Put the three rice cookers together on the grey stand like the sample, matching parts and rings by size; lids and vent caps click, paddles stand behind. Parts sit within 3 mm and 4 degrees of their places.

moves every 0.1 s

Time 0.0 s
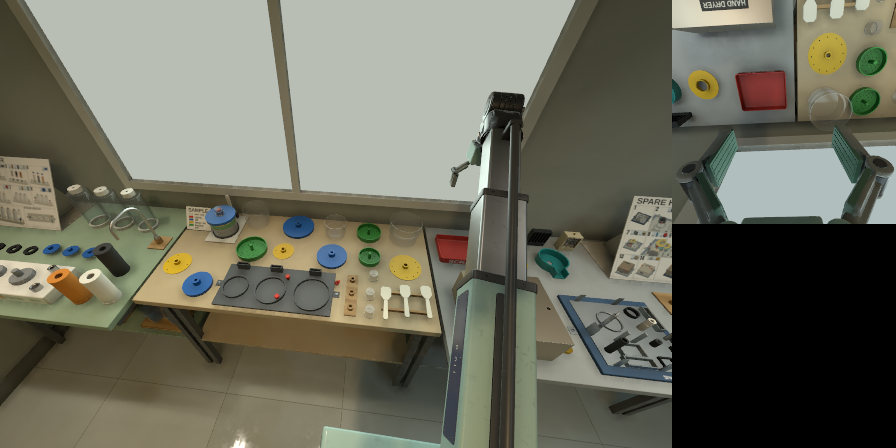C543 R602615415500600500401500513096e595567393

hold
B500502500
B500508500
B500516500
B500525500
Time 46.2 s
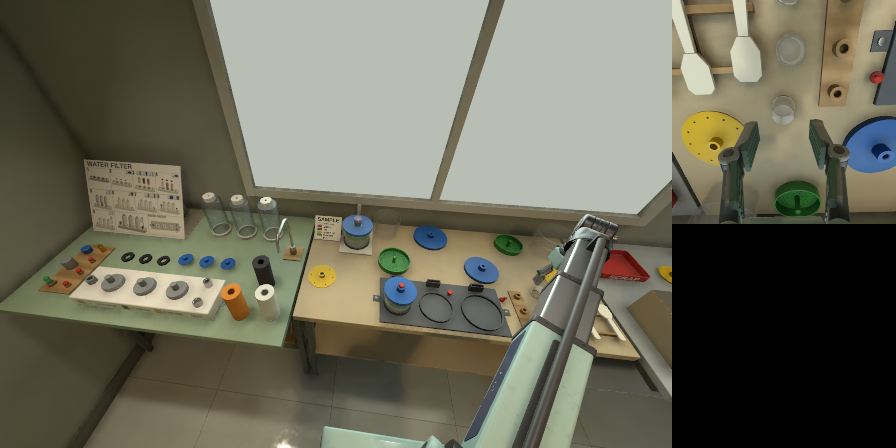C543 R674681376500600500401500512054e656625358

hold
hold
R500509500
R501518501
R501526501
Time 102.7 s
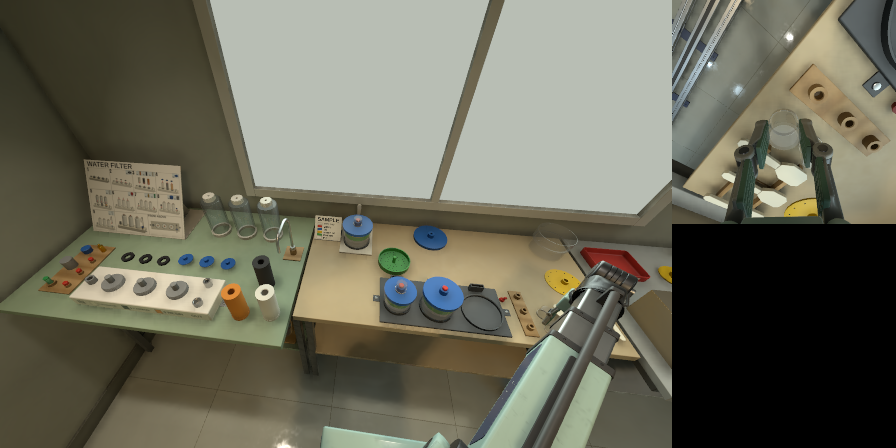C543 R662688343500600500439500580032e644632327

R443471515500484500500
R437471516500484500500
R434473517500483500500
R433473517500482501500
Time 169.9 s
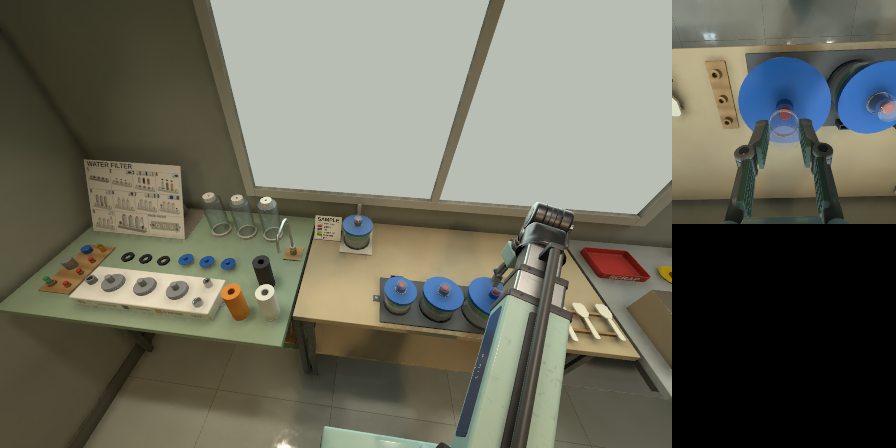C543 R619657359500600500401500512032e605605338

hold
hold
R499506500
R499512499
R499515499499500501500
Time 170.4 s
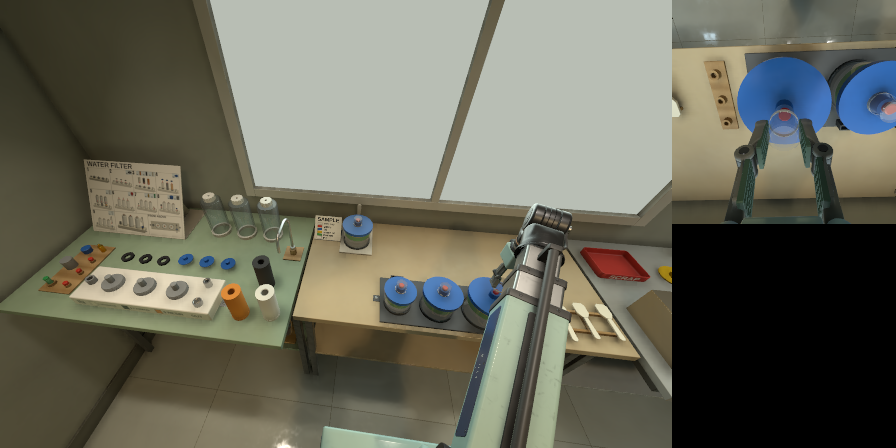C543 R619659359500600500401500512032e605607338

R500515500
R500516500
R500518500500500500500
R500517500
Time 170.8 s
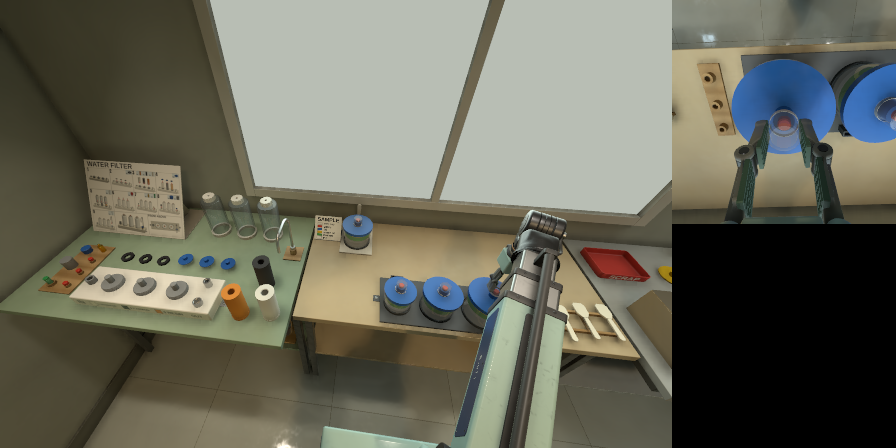C543 R618664359499600499401499512032e605611338

R500514500
R500508500
hold
hold
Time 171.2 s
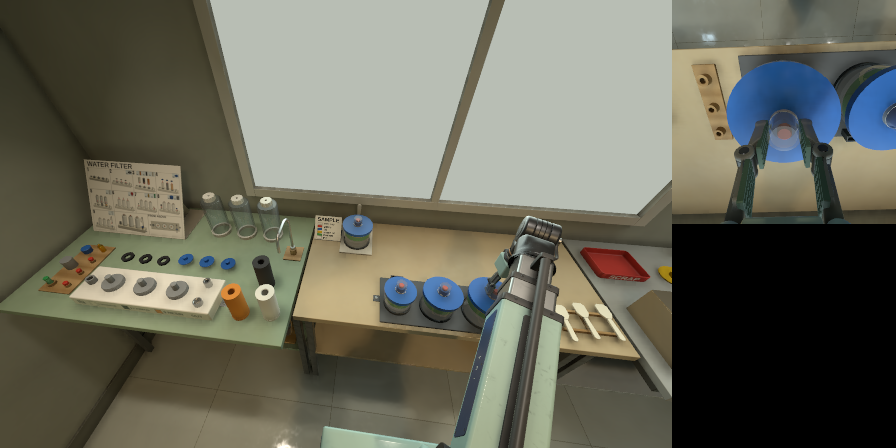C543 R618667359500600499401500512032e605614338

R500503500
R500505500
R500508500
R500510500
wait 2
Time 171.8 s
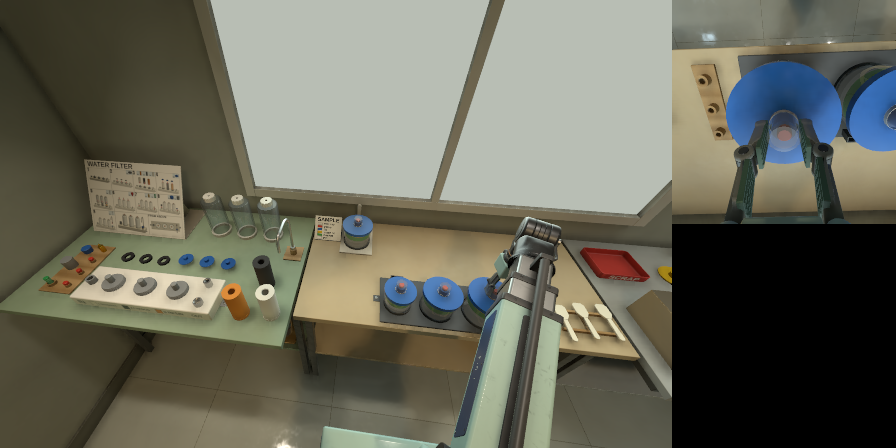C543 R619668359500600500401500512033e605615338

R500505500
R500502500
R500501500
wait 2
R500501500500500500514
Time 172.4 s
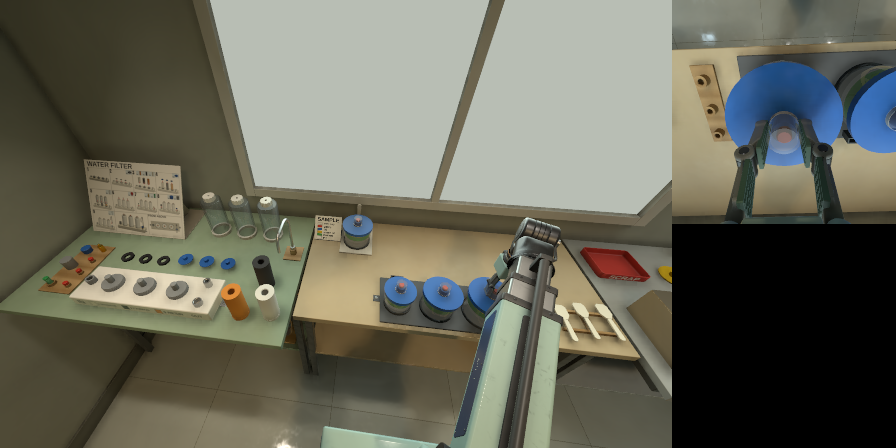C543 R618669359499600499401500512032e605615338

hold
hold
hold
hold
hold
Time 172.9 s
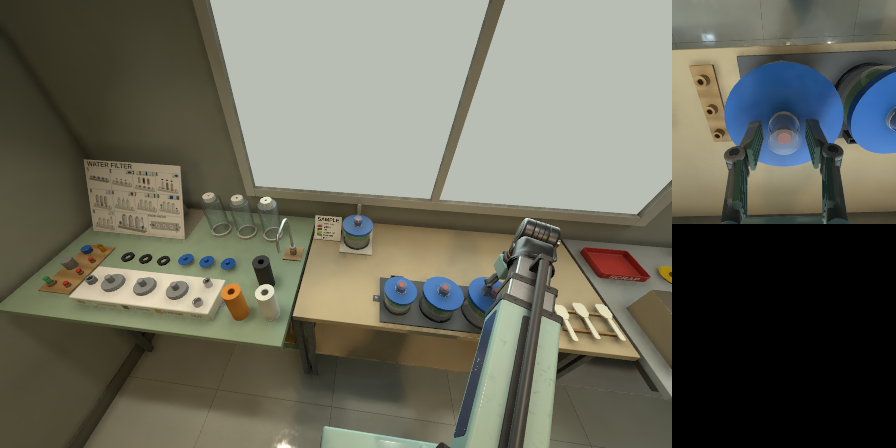C543 R618669359499600499401500512046e605615338

R500489500
R501477500
R506463498501500500500
R513459495503500499490
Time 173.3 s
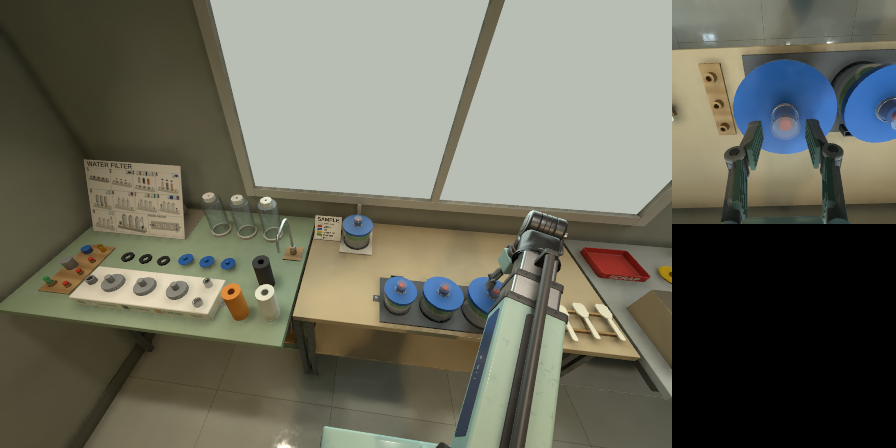C543 R619661359500600500401500512046e605610338

R528471489510501498500
R541488483518501497500
R551508479522501497500
R554520478523501497500
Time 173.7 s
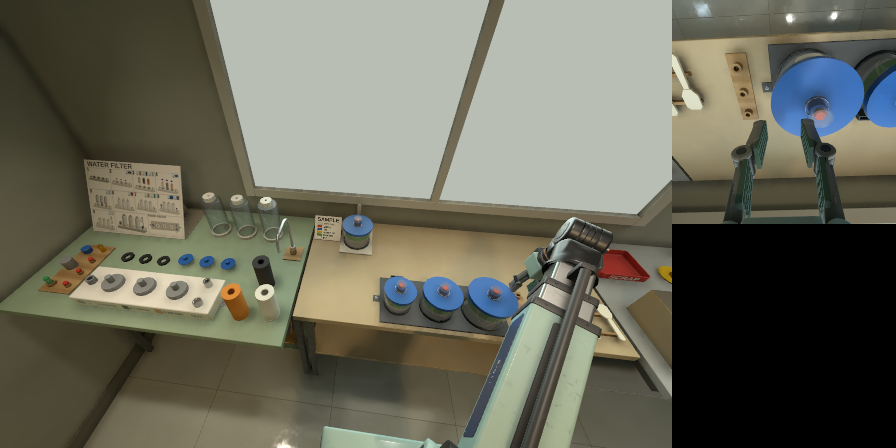C543 R632658354502598519401500513036e613606327

R555528478522501496500
R555531478522501496500
R555531478522501496500
R554531478521501496500
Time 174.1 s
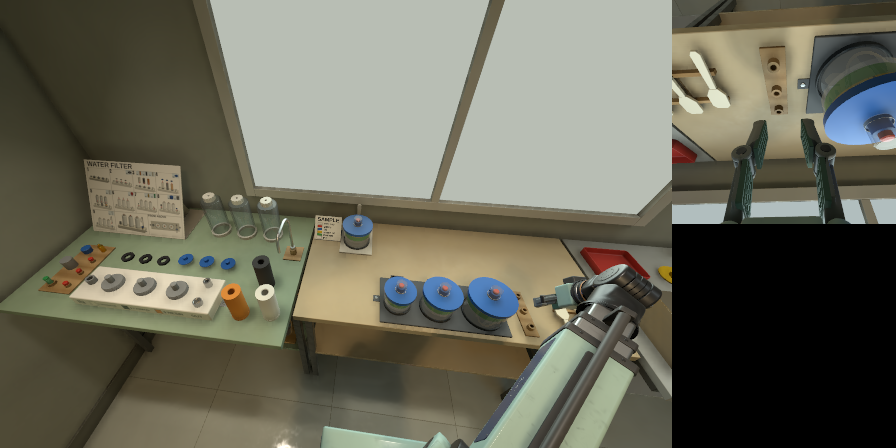C543 R650668346506590542401500514036e625617309

R554531478521502496500
R554532478521502496500
R553531478521502496500
R551529479520501496500
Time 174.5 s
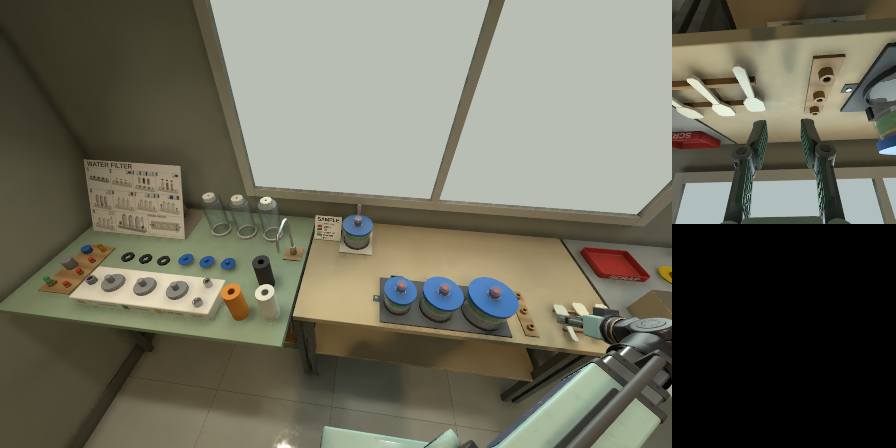C543 R668678339510577563401500515036e638631294

R543524482517501497500
R533519486513501498500
R519511492
hold
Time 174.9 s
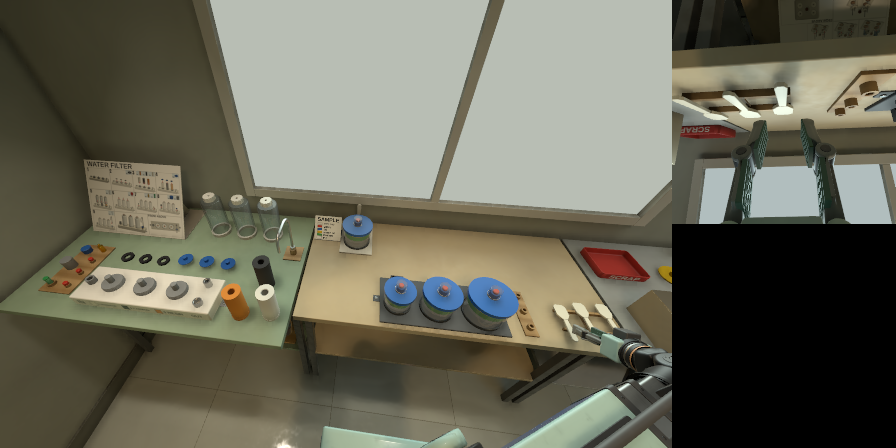C543 R678684335512567573401500516036e648642285

hold
hold
R500507501510500498500
R500513501521500496500
R500519500530500495500
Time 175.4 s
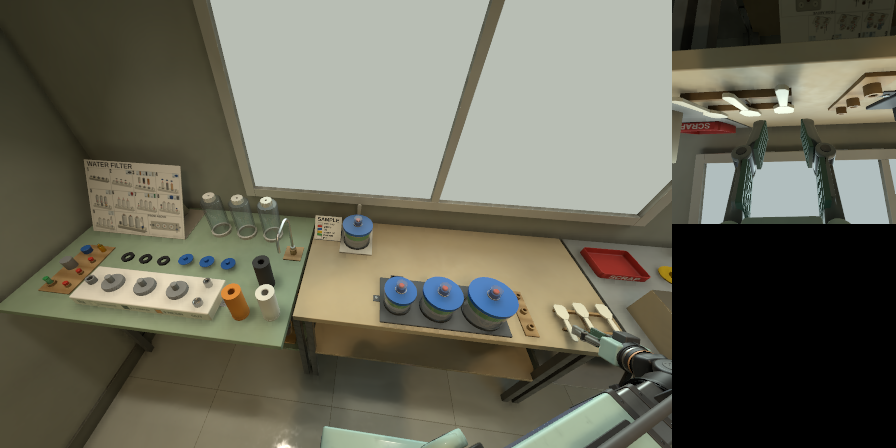C543 R678686335513560579401500516036e648647282

R500520499532500495500
R501519499529501495500
R501518500523501496500
R501517501514501497500
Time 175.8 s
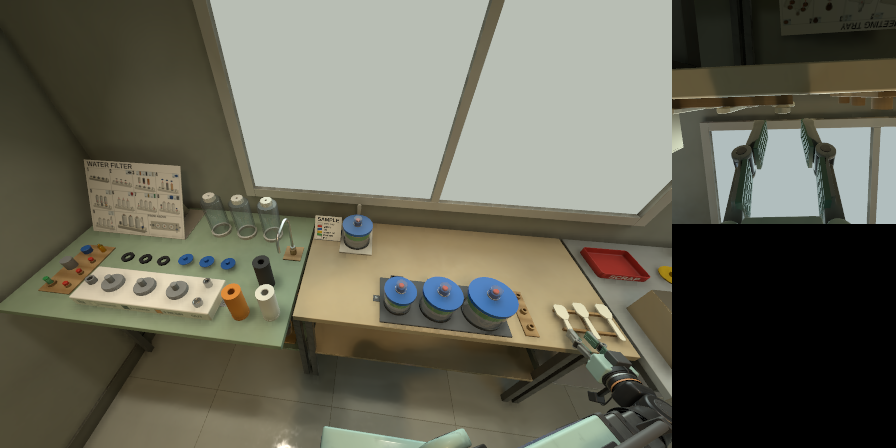C543 R679692335516530594401500517036e647666275

R500516502
R500511502
R500506501500500500471
hold
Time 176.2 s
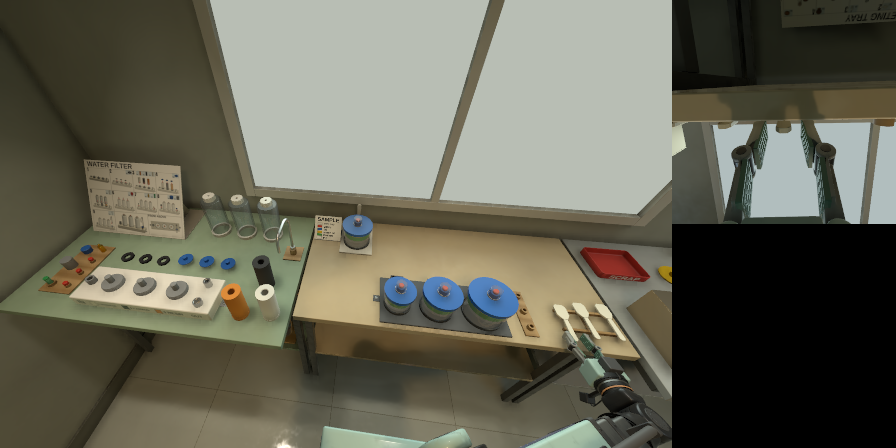C543 R679696336517524596401501517036e647673275

hold
hold
hold
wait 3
R500488501
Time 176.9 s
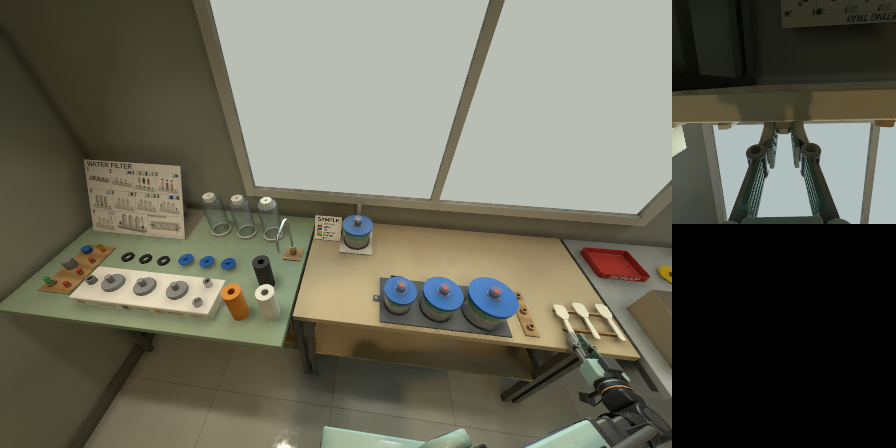C543 R679696336517524596401501517015e647673275

R498475502
R492462508496500501500
R485456515491499501500
R475458525483499503500
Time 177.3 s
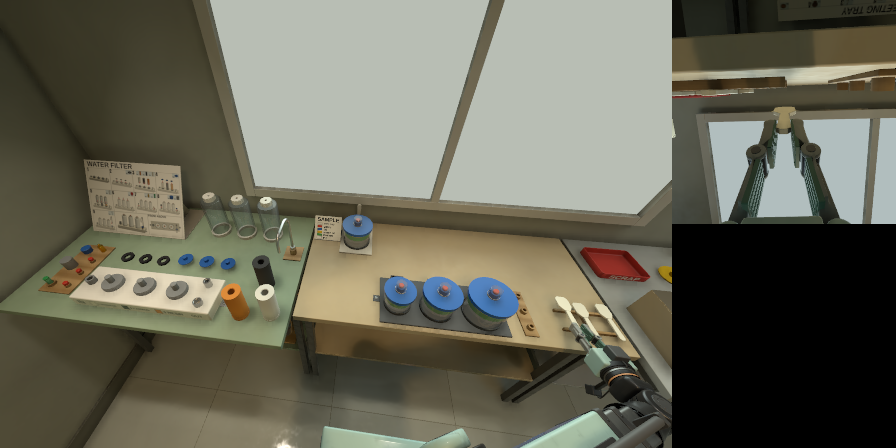C543 R676685339516530594401501516015e645662277

R467463532476499503500
R460470538471500504500
R456476541470500504500
R454480543469500504500
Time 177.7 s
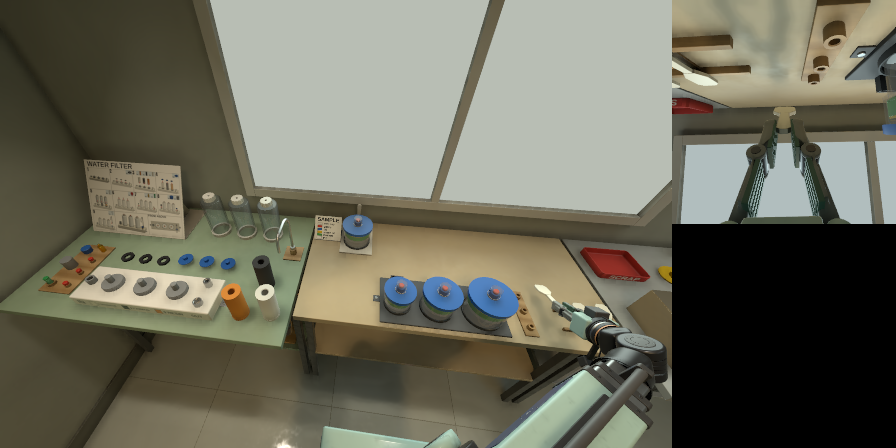C543 R663675351513559579401501515015e635641292

R453482544469500504500
R452483544468499505500
R452483542468500505500
R450484540467500505500
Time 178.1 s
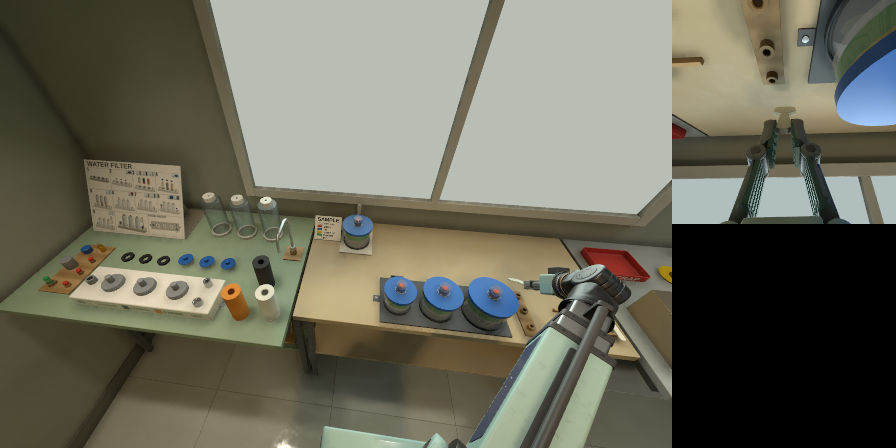C543 R647669366508585553401501514015e625624315

R448484537466500505500
R445485534466499505500
R444486531467499505500
R441487528473499504500
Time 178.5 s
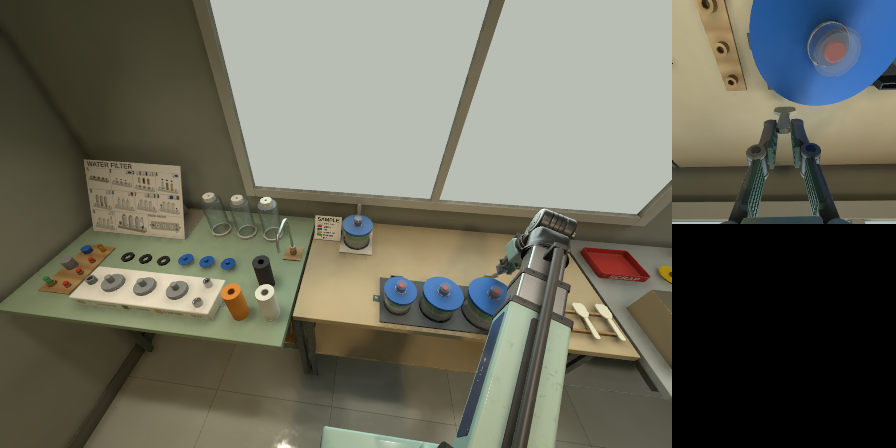C543 R629664377504598518401501513015e614612343

R439488526479500503500
R436489523485500503500
R435491520488500503500
R433492516490500503500
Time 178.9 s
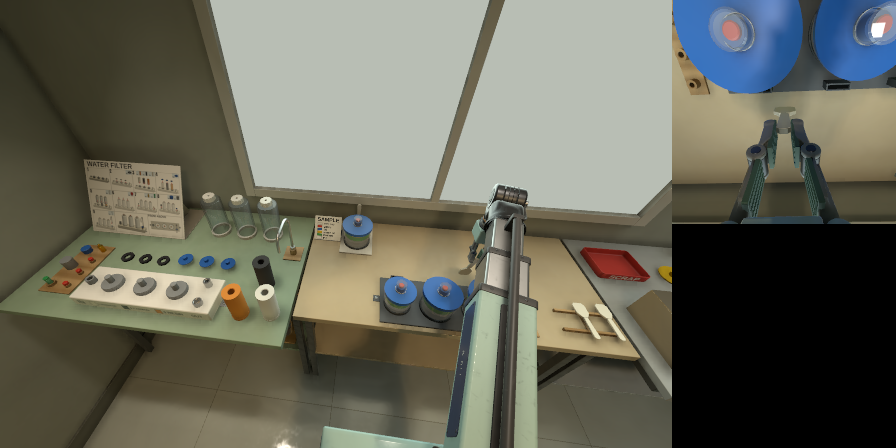C543 R608660385501600499401501513015e599608361

R432493513491499502500
R431494509491499502500
R431495507492500502500
R431495506492500502500
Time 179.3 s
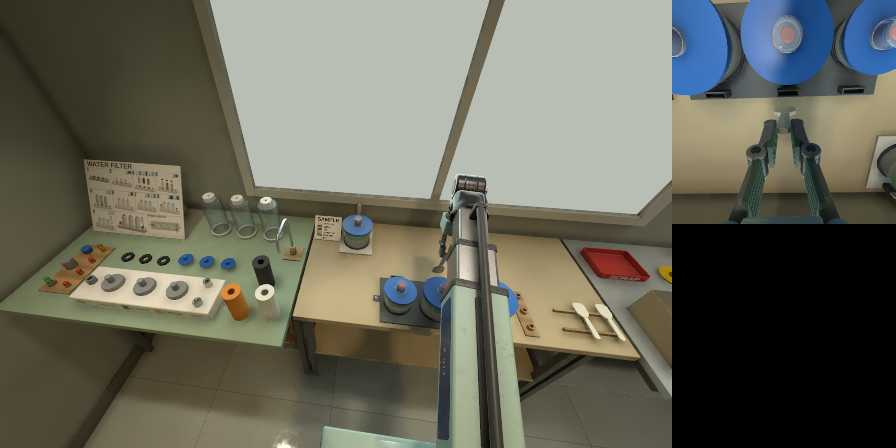C543 R585658388500599489401501512015e581606369

R431496506493500502500
R432497506493500502500
R435500505493500502500
R446504504493500502500
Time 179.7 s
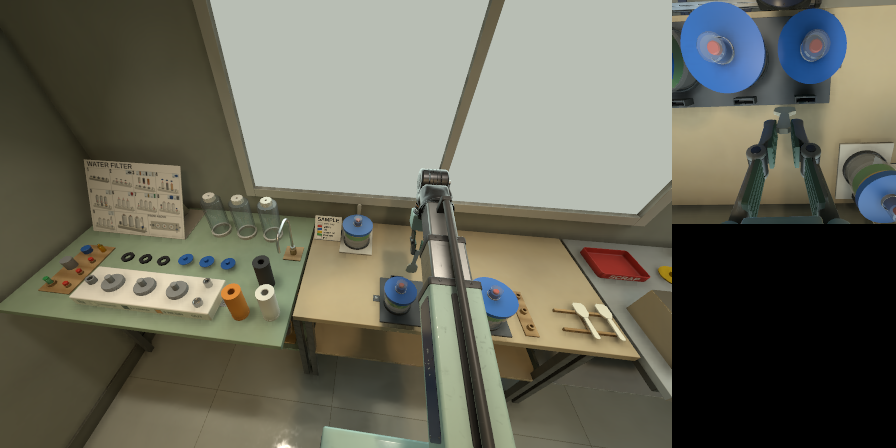C543 R563657390499598481401501512015e563605375

R460508503494500501500
R477507501496500501500
hold
R496502500499500501500
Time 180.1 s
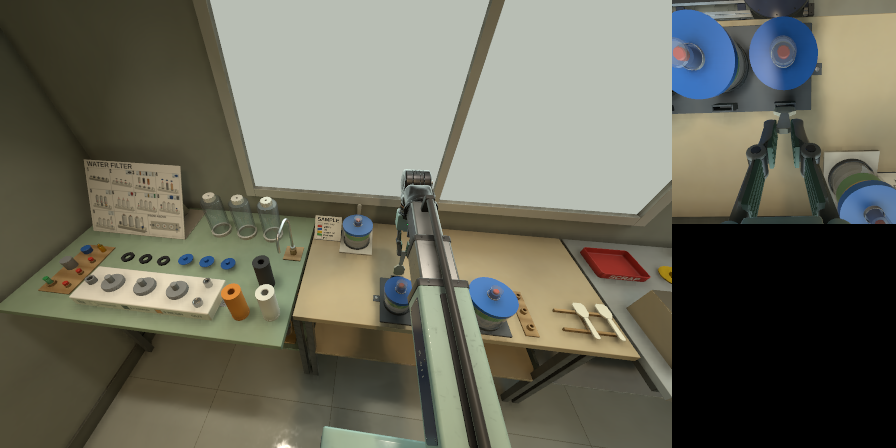C543 R555659390498597477401501512015e554608379

hold
hold
hold
R501506500
